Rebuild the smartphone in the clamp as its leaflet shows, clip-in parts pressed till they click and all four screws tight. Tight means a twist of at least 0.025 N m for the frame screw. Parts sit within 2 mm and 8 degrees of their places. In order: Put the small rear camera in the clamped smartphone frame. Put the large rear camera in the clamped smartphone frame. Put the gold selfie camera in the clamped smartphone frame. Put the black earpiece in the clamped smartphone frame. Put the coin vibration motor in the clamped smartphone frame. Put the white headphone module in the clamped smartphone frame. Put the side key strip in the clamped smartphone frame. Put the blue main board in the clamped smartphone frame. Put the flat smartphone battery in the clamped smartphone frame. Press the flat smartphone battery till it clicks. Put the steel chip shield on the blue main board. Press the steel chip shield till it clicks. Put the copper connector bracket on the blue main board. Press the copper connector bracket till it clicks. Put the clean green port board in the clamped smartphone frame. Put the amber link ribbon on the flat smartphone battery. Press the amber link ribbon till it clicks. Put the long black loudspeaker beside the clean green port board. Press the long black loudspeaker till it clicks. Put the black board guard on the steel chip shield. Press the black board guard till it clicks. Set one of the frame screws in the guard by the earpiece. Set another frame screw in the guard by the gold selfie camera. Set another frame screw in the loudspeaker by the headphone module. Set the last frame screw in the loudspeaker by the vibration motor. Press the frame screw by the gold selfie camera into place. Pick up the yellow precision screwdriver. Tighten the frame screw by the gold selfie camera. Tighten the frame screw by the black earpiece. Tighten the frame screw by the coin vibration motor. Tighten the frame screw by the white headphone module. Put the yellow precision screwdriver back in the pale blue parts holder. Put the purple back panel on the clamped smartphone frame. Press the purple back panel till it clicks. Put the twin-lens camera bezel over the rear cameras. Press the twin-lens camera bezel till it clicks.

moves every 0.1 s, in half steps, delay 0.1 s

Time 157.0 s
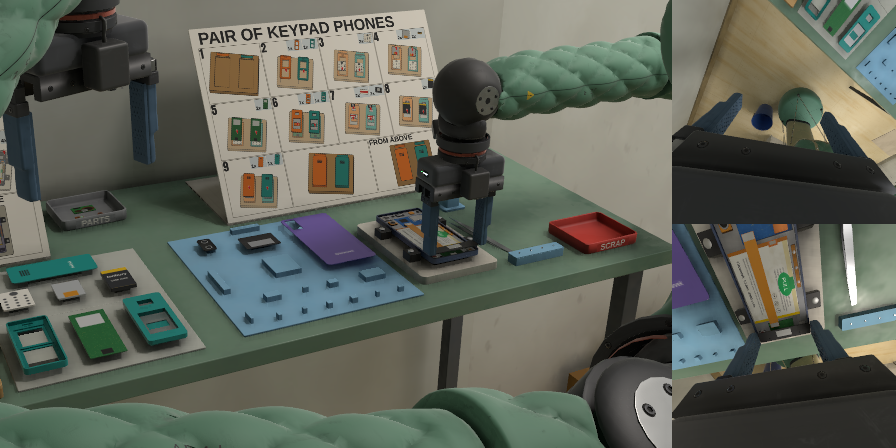C524 R544645552500600500589500545071e655593611 L448580446500600500564500577110e434575331

hold
hold
hold
R502498499
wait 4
R502500499
R502504499
R502504499
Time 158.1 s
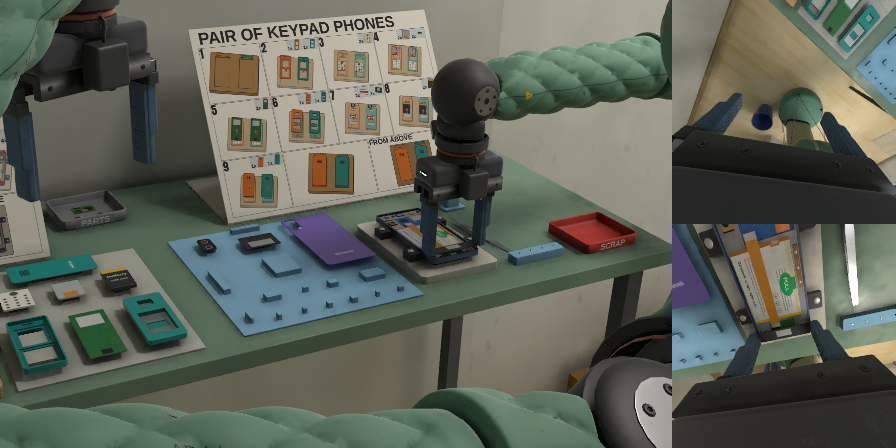C524 R543645552500600500589500545071e655594611 L448580446500600500564500577110e434575331

R502502499500500500503
hold
hold
hold
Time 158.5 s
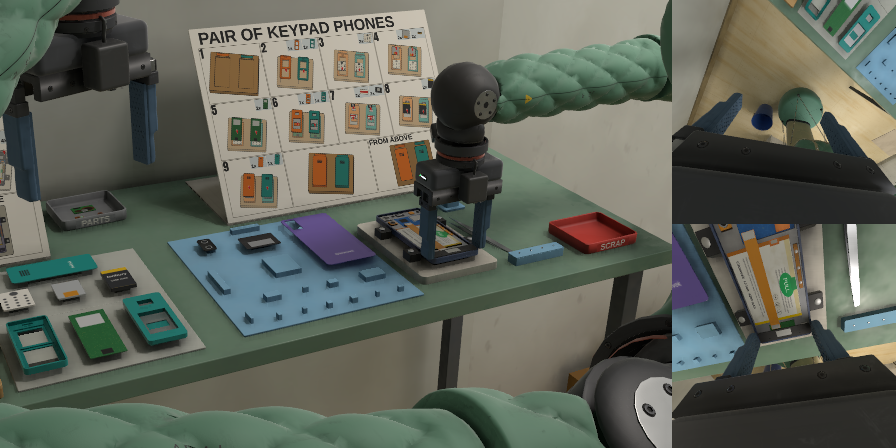C524 R543646552500600500589500545074e655594611 L448580446500600500564500577110e434575331

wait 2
R499496503e494494501
R499494507500500500460
R498494505500500500460
R500496500500500500460
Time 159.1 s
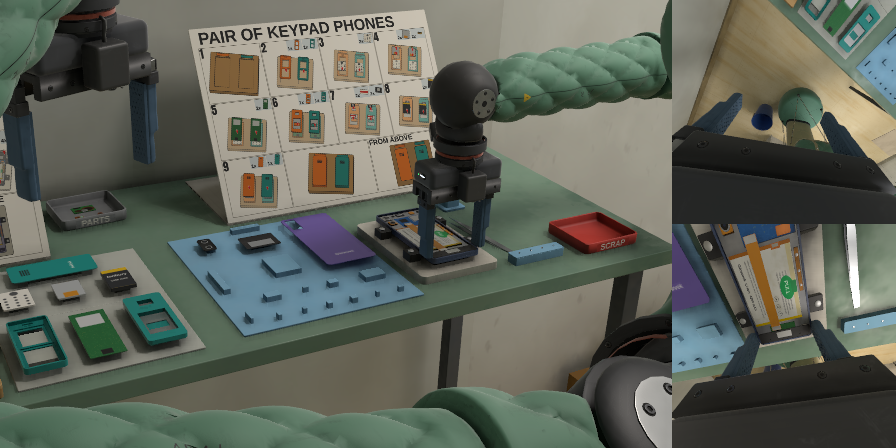C524 R543646553501600500589500545055e655593611 L448580446500600500564500577110e434575331

R502498499500500500460
R502498499500500500466
hold
hold
